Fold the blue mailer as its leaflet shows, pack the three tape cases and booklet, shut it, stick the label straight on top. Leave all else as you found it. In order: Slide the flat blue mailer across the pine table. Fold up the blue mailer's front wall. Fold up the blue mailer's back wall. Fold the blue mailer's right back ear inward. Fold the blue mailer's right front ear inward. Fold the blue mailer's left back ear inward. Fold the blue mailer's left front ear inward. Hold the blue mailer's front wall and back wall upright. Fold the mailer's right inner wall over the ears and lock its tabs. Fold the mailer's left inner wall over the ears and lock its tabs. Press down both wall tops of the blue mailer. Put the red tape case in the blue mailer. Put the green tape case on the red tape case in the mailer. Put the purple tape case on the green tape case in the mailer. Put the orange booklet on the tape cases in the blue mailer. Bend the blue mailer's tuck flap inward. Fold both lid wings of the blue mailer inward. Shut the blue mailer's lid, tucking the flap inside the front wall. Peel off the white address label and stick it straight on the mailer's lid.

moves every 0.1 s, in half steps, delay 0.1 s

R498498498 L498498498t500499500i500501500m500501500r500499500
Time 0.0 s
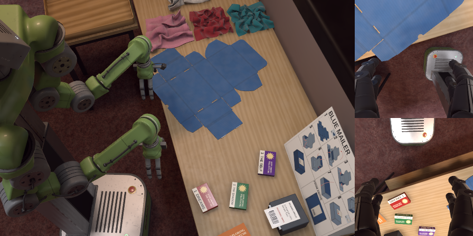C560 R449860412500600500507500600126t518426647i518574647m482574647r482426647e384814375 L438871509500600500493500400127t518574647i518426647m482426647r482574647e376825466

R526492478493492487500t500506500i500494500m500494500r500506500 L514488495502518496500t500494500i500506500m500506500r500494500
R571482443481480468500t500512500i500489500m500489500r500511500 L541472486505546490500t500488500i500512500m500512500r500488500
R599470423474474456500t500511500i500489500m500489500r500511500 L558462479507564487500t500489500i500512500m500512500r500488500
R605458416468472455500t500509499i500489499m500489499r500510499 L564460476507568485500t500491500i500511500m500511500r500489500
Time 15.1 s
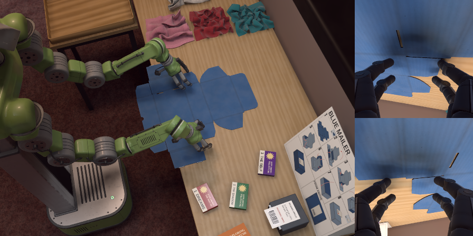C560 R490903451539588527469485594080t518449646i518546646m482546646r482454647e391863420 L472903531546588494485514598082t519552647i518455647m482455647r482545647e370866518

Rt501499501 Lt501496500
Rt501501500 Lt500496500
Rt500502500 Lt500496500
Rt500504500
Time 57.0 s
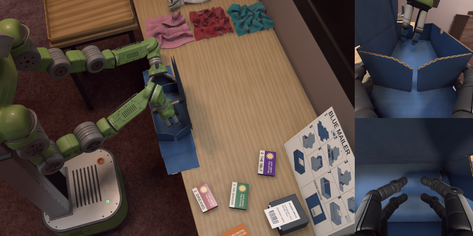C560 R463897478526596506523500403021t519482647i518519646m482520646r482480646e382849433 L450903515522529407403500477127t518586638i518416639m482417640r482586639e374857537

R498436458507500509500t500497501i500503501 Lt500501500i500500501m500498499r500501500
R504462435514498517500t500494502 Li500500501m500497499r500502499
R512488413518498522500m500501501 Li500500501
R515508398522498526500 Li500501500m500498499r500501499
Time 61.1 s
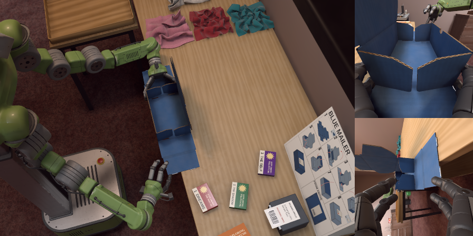C560 R450896411538521590505597475066t519459647i518541646m482541647r482459647e364860396 L449903515522529407403500477127t519583640i518418640m482418640r482584639e374857537

R487602485530540499500
R497604494518528500500
R504596502508514499500
R513576507
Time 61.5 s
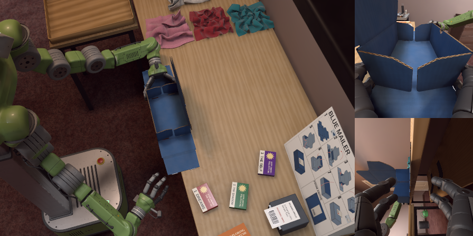C560 R448914408558505582502600493066t519459647i518541646m482541647r482459647e362868396 L449903515522529407403500477127t519583640i518418640m482418640r482584639e374857537

R520560516498502502500
R529532528
R535506537
R533482535
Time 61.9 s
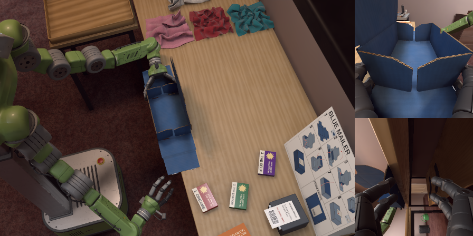C560 R453927411559504580502600494066t519459647i518541646m482541647r482459647e370871393 L450903515522529407403500477127t519583640i518418640m482418640r482584639e374857537

R527466528
R514444517
R503424508
R495418512
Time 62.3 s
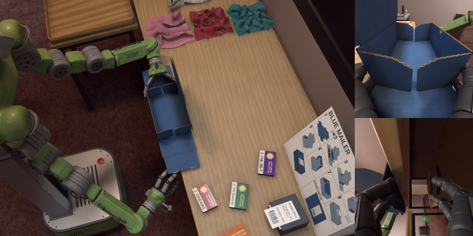C560 R459920417559505580501600493066t519459647i518541646m482541647r482459647e368870397 L450903515522529407403500477127t519583640i518418640m482418640r482584639e374857536

R494420521502498498500
R493424531502496498500
R491428539500494500500
R492436549500490500500
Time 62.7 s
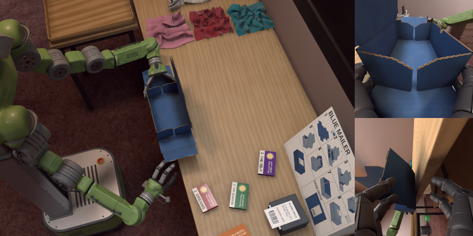C560 R458903421559505581502600493066t519459647i518541646m482541647r482460647e360865402 L449903515522529407403500477127t519583640i518418640m482418640r482584639e374857537

R497444556498484500500 Lt500477508m500536509r500459510
R502454564494480501500
R502462570492476501500r500498500
R504464572492474501500
